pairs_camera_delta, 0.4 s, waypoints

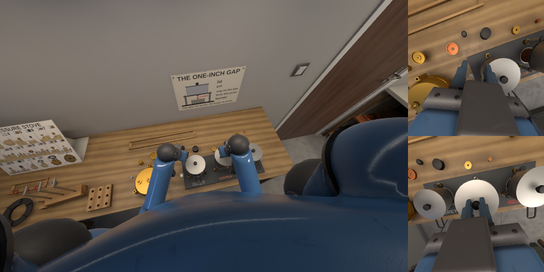R 112 92 703, -5 27 96, 98 -18 10, 18. L -117 103 741, 10 17 98, 95 26 -15, 40. Base. Camera 859, 0 -49 -87

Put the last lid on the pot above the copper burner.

R: position x=+3 y=+6 z=+13 rotation rx=+0.0 ry=+0.4 rz=-0.2 grip=-18 | L: position x=+0 y=+0 z=+0 | base forward=+0 left=+0 turn_left=+0.0
